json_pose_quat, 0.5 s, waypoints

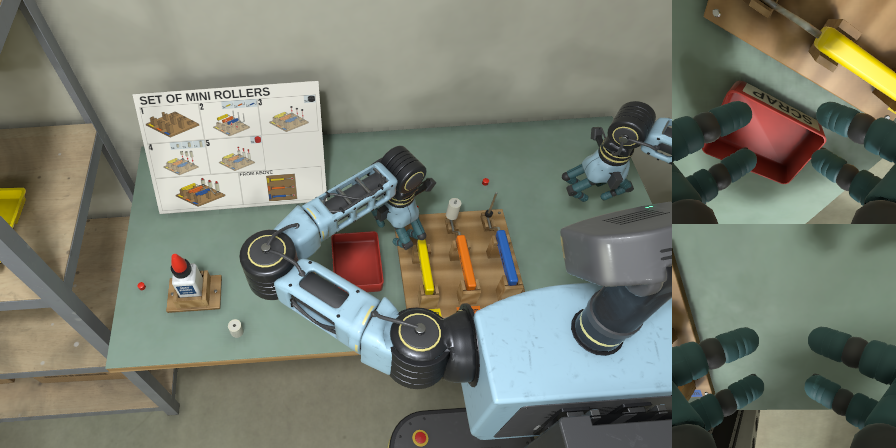R 468 -221 987, 0 0 -100, 0 -100 0, 28, tips 19 -22 109, 19 22 109, -19 22 109, -19 -22 109. L 426 209 956, 1 -1 -100, -87 -50 0, 37, tips 19 27 111, 19 -27 111, -19 -27 111, -19 27 111. Base. Camera -212 357 1992, 54 -2 -84, -6 -100 -2
{"right": {"position": [0.468, -0.221, 0.987], "rotation": [0.001, -1.000, -0.002, 0.001], "gripper": 0.028, "thumb": [0.019, -0.022, 0.109], "index": [0.019, 0.022, 0.109], "middle": [-0.019, 0.022, 0.109], "ring": [-0.019, -0.022, 0.109]}, "left": {"position": [0.426, 0.209, 0.956], "rotation": [0.001, 0.866, -0.500, 0.005], "gripper": 0.037, "thumb": [0.019, 0.027, 0.111], "index": [0.019, -0.027, 0.111], "middle": [-0.019, -0.027, 0.111], "ring": [-0.019, 0.027, 0.111]}, "base": [0.000, 0.000, 0.000]}

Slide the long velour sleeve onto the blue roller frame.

{"right": {"position": [0.468, -0.220, 0.987], "middle": [-0.019, 0.022, 0.108], "ring": [-0.019, -0.021, 0.109]}, "left": {"position": [0.419, 0.435, 0.939], "rotation": [0.000, 0.866, -0.500, -0.001], "gripper": 0.038, "middle": [-0.019, -0.026, 0.111]}}
